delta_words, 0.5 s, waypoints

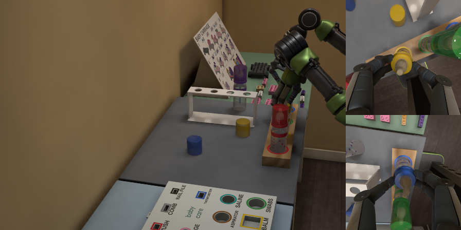R 379 685 1597, 2 100 -5, 99 -3 -10, 35, tips 0 -24 143, 12 28 146, -12 28 146. L 332 686 1408, -19 97 12, 72 5 69, 35, tips 0 23 143, 12 -28 147, -12 -28 146. Base. Camera 831, -2 45 89, 100 5 0

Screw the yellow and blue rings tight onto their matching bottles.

R up 2 near 3 tipaway 1 ccw 50 tipleft 1 close 15t500531486i500471490m500471490 L right 1 down 2 tipaway 1 close 14t500471487i500527491m500530490 B500500500
